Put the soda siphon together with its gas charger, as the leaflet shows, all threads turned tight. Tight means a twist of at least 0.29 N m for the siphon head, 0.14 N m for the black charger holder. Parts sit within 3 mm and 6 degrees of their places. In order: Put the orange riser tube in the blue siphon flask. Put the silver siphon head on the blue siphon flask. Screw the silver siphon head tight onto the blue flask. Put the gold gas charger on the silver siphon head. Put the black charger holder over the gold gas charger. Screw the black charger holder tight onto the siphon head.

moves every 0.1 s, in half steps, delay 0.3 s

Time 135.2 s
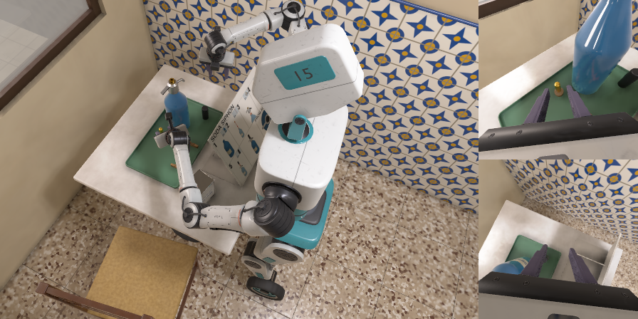C560 R491790521502595532599503486056e557719532 L432828476463571560585500553044e479784363

R458584454498468499500
R461576459498472499500
R466566465497476500500
R476546473497482500500
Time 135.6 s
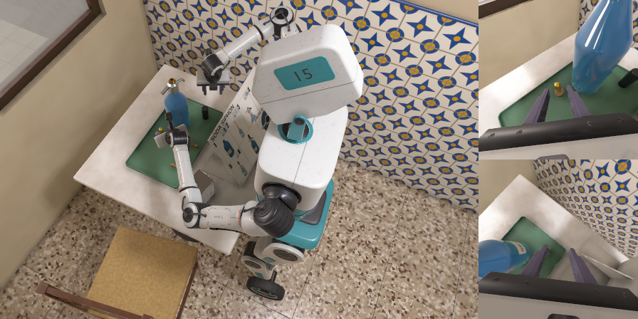C560 R483809513496595532599500512056e549724530 L432828476463571560585500553044e479784364

R485528483499490502500
R493514492499494502500
R498504499500498500500
hold
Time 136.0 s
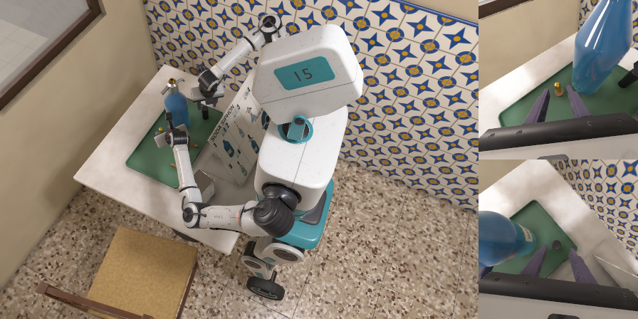C560 R477821506492595530596500528056e540730527 L432828476463571560585500553044e479784364

hold
hold
L494512508500498500500
L486524517
L483532525
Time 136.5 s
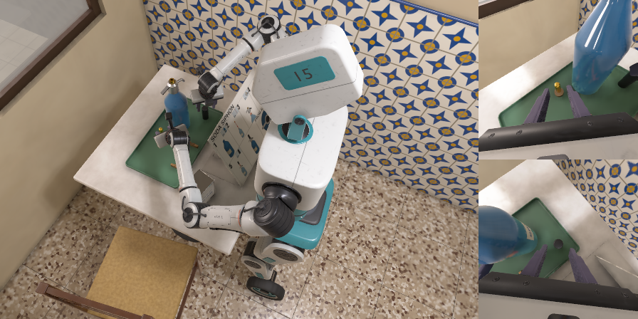C560 R476822506491595530596500529056e539730526 L432828476463571560585500553044e479784364

L482534526
L485528522
L490520515
L495510509
